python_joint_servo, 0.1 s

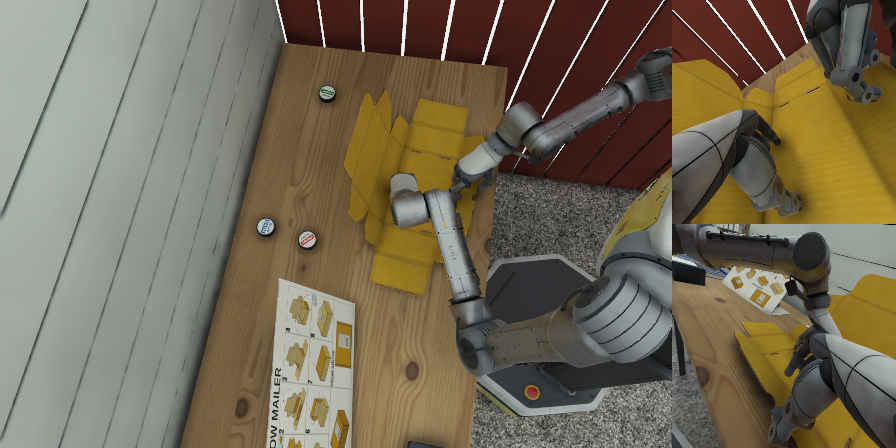R joints 21 36 -63 116 40 -43 11, 420 3 54, -14 26 -96, 48 86 16, 31, tips 14 15 123, 17 79 123, 7 47 80, -11 43 72. L joints 10 15 -30 102 26 -67 -13, 543 104 17, 0 2 -100, -68 73 1, 53, tips 11 -6 134, 12 -104 135, 7 -47 79, -11 -43 70. Torso joints 841. Base. Camera 260 577 1388, 27 -21 -94, -76 -65 -7
right.servo_j([0.370, 0.634, -1.096, 2.028, 0.705, -0.751, 0.197])
right.gripper.move(0.031)
right.move_thumb(0.014, 0.015, 0.123)
right.move_index(0.017, 0.079, 0.123)
right.move_middle(0.007, 0.047, 0.080)
right.move_ring(-0.011, 0.043, 0.072)
left.servo_j([0.178, 0.266, -0.517, 1.782, 0.446, -1.164, -0.219])
left.gripper.move(0.053)
left.move_thumb(0.011, -0.006, 0.134)
left.move_index(0.012, -0.104, 0.135)
left.move_middle(0.007, -0.047, 0.079)
left.move_ring(-0.011, -0.043, 0.070)
torso.move(0.841)
base.move(0.000, 0.000, 0.000)

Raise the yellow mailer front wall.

right.servo_j([0.436, 0.621, -1.088, 2.009, 0.759, -0.761, 0.193])
right.gripper.move(0.010)
right.move_thumb(0.018, 0.037, 0.118)
right.move_index(0.017, 0.078, 0.123)
right.move_middle(0.007, 0.047, 0.081)
left.servo_j([0.178, 0.265, -0.524, 1.755, 0.458, -1.161, -0.227])
left.gripper.move(0.055)
left.move_thumb(0.011, -0.002, 0.134)
left.move_index(0.016, -0.100, 0.136)
torso.move(0.840)
base.move(0.000, 0.000, 0.001)
